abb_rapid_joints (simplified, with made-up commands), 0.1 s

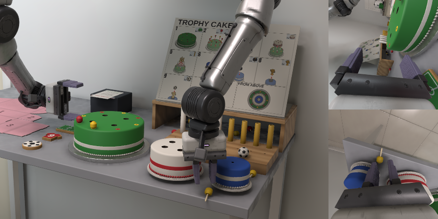R joints -50 15 -61 59 -63 -45 126, -340 -143 48, 0 -8 -100, 25 96 -8, 25. L joints 1 17 -42 54 101 -98 -46, 149 96 110, -64 -77 0, 0 0 -100, 94. Torso joints 648. Base. Camera -1219 235 465, 92 -29 -26, -29 -96 4
T_ROB_R: MoveAbsJ [-49.9,14.5,-60.8,58.8,-62.7,-44.7,126.1], v10, fine, tool0;
T_ROB_R: g_MoveTo 24.7;
T_ROB_L: MoveAbsJ [1.3,16.6,-41.7,53.5,101.2,-97.7,-45.6], v10, fine, tool0;
T_ROB_L: g_MoveTo 94.0;
Set_torso [648.0];
Set_base [0.0,0.0,0.0];

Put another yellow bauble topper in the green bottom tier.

T_ROB_R: MoveAbsJ [-50.8,14.6,-58.6,57.0,-67.8,-40.0,146.6], v100, fine, tool0;
T_ROB_R: g_MoveTo 27.7;
Set_base [-0.1,-0.1,0.0];
